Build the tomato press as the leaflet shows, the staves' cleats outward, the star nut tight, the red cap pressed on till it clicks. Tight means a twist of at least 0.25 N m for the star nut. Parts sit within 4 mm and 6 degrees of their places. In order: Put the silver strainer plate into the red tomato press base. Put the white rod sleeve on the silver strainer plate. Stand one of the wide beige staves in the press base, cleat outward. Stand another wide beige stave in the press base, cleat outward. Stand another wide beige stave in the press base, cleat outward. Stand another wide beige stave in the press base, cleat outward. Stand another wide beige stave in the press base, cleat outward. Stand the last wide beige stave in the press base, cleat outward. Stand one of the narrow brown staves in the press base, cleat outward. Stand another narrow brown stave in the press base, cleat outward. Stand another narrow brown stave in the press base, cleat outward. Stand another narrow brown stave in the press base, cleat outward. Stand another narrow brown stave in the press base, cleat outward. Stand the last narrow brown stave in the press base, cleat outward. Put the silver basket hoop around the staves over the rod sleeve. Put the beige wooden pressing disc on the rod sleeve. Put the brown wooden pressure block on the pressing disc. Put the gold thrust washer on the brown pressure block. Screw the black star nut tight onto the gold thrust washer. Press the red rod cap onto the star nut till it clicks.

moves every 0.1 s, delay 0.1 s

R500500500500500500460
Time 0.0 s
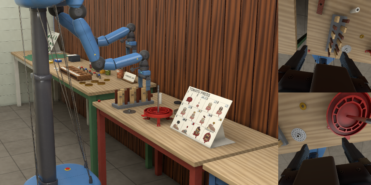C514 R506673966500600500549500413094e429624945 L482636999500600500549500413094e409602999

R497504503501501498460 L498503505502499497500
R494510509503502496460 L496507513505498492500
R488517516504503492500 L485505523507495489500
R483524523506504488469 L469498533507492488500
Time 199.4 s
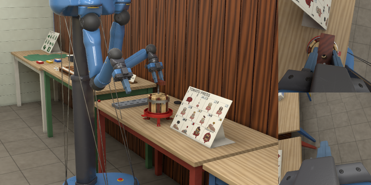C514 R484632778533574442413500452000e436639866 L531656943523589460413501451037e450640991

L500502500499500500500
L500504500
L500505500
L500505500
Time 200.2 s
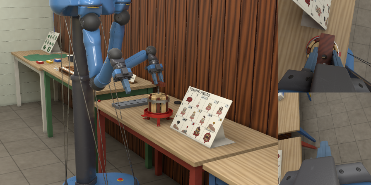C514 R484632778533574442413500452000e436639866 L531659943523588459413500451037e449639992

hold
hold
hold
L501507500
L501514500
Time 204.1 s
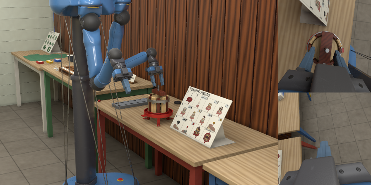C514 R484632778533574442413500451000e436639866 L530662951518590460408500460053e448639988

L509514537505513502500
L509520532504513501500
L508524529503513501500
L506528528502513500500
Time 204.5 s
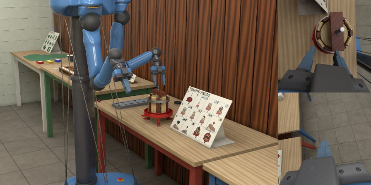C514 R484632778533574442413500451000e436639866 L534669966508593463402500479053e454641984

L501535529502517500500
L496542533501521500500
L490546536500523500500
L484546536499525500500
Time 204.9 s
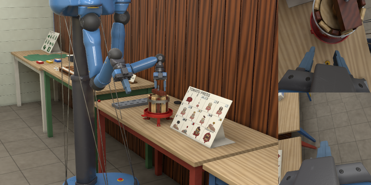C514 R484632778533574442413500451000e436639866 L534685980497593463400500507053e459641982

L481544534498524500500
L480542531498521500500
L481537525499518501500
L485531520500514501500
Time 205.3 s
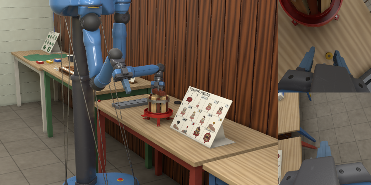C514 R484632778533574442413500451000e436639866 L526704994484591462408500540053e463642983

L490524513500510500500
L494518507501505500500
L497511503501502500500
hold
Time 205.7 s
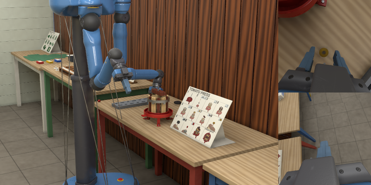C514 R484632778533574442413500452000e436639866 L522713999479591465414500551053e465642984

hold
hold
hold
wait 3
L500507499
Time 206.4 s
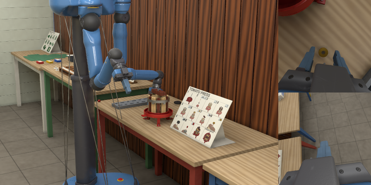C514 R484632778533574442413500452000e436639866 L522714999479591465414500551053e465642984

L500514499
L500519499
L499520499
L499516499
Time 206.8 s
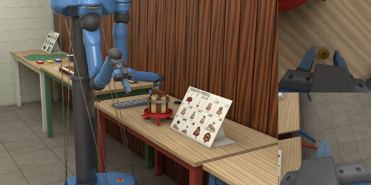C514 R484632778533574442413500452000e436639866 L521721998479591465414500551053e467642984

L500510500
L501505500
L500502500
hold
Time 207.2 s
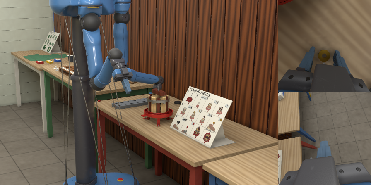C514 R484632778533574442413500452000e436639866 L521724998479591465414500551053e468642985

hold
L500500500500500500460
L500500500500500500460
L500501500500500500460
hold
L500500501500500500460
L500500500500500500490
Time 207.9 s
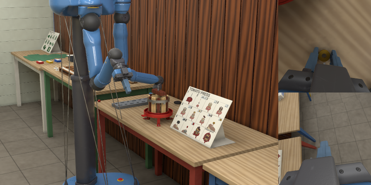C514 R484632778533574442413500452000e436639866 L522724998479591465414500551033e468642985

L500501500500500500490
L500501500500500500490
hold
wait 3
L500489500
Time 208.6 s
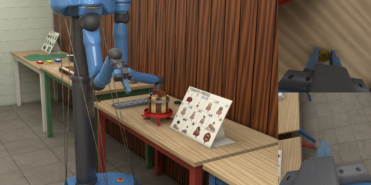C514 R484632778533574442413500452000e436639866 L522724998479591465414500551033e468642985

L502476497500498500500
L507464489500493500500
L513455480499487500500
L518450472498481501500
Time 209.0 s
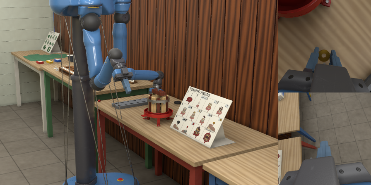C514 R484632778533574442413500452000e436639866 L525709994483591463409500542033e463642983

L521449467498477501500
L521449465498476500500
L520449465498476500500
L516449464498476500500
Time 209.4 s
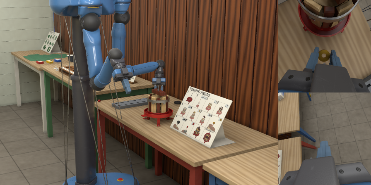C514 R484632778533574442413500452000e436639866 L533686979497591458400500508033e459641982

L512450464498477500500
L507455465498480500500
L502459466498481500500
L497461464499482500500
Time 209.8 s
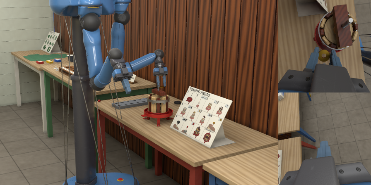C514 R484632778533574442413500452000e436639866 L536665964510590458403500476033e456641984

L494464461500483501500
L491473461501485501500
L490484464501488501500
L492495473500492501500
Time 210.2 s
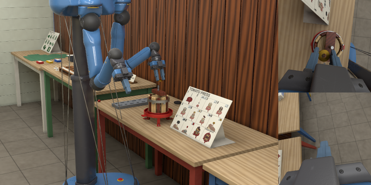C514 R484632778533574442413500452000e436639866 L532653947518591464411500455033e456641988

L495503483500496500500
L498505493
L499503498
hold
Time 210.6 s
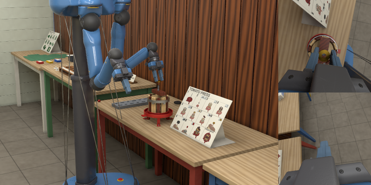C514 R484632778533574442413500452000e436639866 L531654943520591464413500452033e455641990

hold
hold
L500503500
L500505501
L500506501
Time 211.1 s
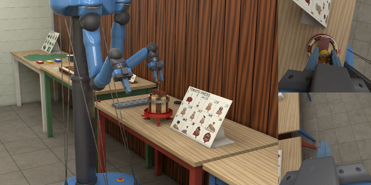C514 R484632778533574442413500452000e436639866 L531655943520591464412500452033e455641990

L500505501
L499505500
L499506500
L500506500
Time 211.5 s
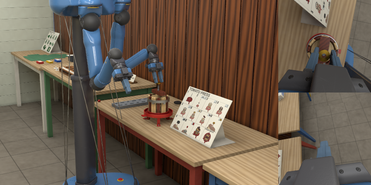C514 R484632778533574442413500452000e436639866 L531658943520591464412500452033e453640991

L500506500
L500506500
L500505500
L500505501
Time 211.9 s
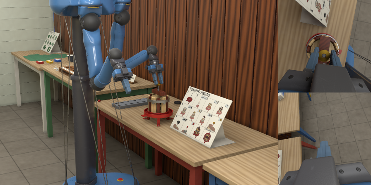C514 R484632778533574442413500452000e436639866 L531660943520591464412500452033e452640991

L500506501
L500506500
L500505500
L500505500
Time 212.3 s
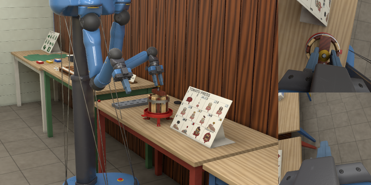C514 R484632778533574442413500452000e436639866 L531662943520591464412500452033e451640992

L499506500
L499506500
L500506500
L500506500
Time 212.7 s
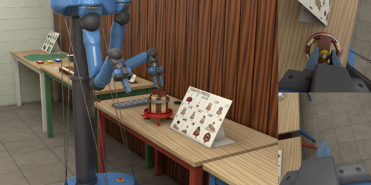C514 R484632778533574442413500452000e436639866 L531665943520591464412500452033e450640992

L500506500
L500505500
L500505500
L500506500
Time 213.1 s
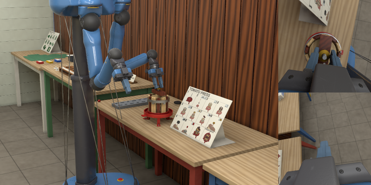C514 R484632778533574442413500452000e436639866 L531667943520591464412500452033e449639992

L500506500
L500505500
L500505500
hold
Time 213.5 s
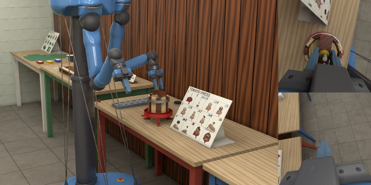C514 R484632778533574442413500452000e436639866 L531669943520591464412500452033e449639993

hold
hold
L499502500500500500510
L499502500500500500509
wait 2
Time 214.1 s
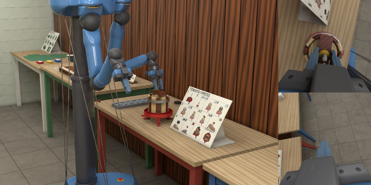C514 R484632778533574442413500452000e436639866 L531669943520591464412500452033e448639993

hold
hold
L500495500500500500535
L500486501
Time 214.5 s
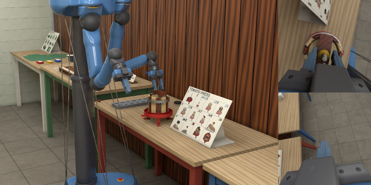C514 R484632778533574442413500452000e436639866 L531669943520591464412500452042e449639993

L499482507501498501500
L497484518502494502500
L498490530503490502500
L502496539505487503500
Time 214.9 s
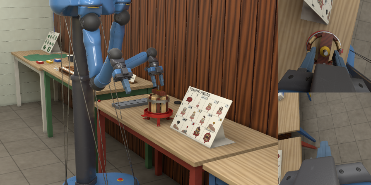C514 R484632778533574442413500452000e436639866 L530662948520592467416500446063e448639991

L509502544505483504500
L517507546505479504500
L523514546504476504500
L525520545503474504500
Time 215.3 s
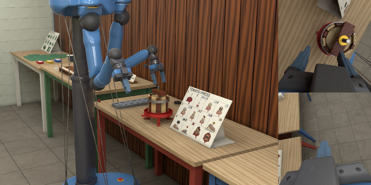C514 R484632778533574442413500451000e436639866 L535663967523595479434500425077e450640986

L524524542503474503500
L522525538502476502500
L518523533501479500500
L513519526501483499500
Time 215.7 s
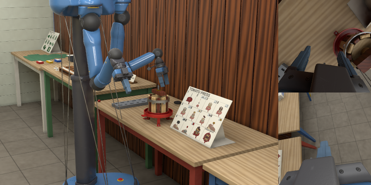C514 R484632778533574442413500451000e436639866 L546673985524597490465499406077e456641984

L509515519501487499500
L506510513500492499500
L504506507500496500500
L502503503500498500500
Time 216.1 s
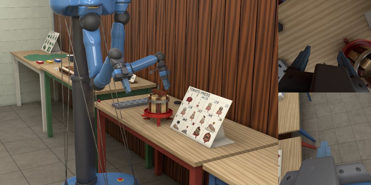C514 R484632778533574442413500451000e436639866 L549679992526596495481499402077e457641983

hold
hold
hold
R500503500 L499503499
R500509500e500509500 L500509500e499509500
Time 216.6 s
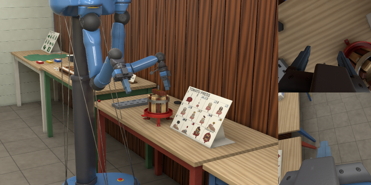C514 R484632778533574442413500452000e436639867 L550679993526596495483500402077e457641983

R500517500e500518500 L500518500e500518500
R500523500e500522500 L500523500e500522500
R500523500e500521501 L500523500e500521500
R500520500e500520499 L500520500e500520500
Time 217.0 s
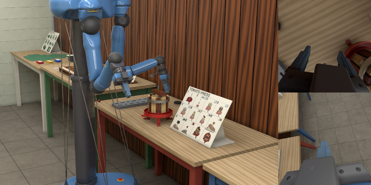C514 R484640778533575442413500452000e435648867 L550687993526596495482500402077e457650983

R500513500e501515498 L500513500e501516500
hold
hold
hold
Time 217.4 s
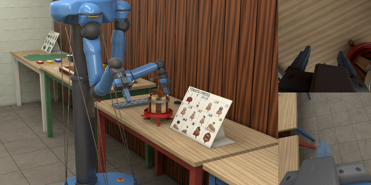C514 R484644778533574442413500452000e436651866 L550692993526596495483500402077e457654983

hold
hold
L503504509500495501500
L506507520501490502500
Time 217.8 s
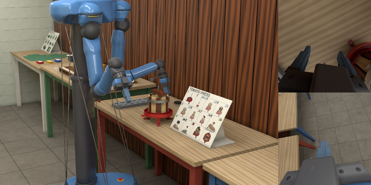C514 R484644778533574442413500452000e436651866 L550692993526596495483499401077e458654983

L511511534501484504500
L516515545500478506500
L519518553499472507500
L520519558499469507500
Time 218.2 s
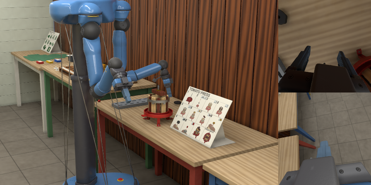C514 R484644778533574442413500451000e436651866 L556697999519598502512499401077e471654986

L521519559498469507500
L521519558497469506500
L520519555497470505500
L518518551497473505500
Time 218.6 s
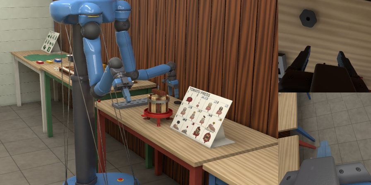C514 R484644778533574442413500451000e436651866 L565706999508600504556499417077e492650998

L516515543497477504500
L513512533498482503500
L509512522499488502500
L505511513499493501500
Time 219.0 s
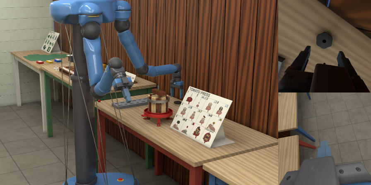C514 R484644778533574442413500451000e436651866 L572712999500600501579500439077e506642999

L502507505500497500500
L501502501500499499500
hold
hold
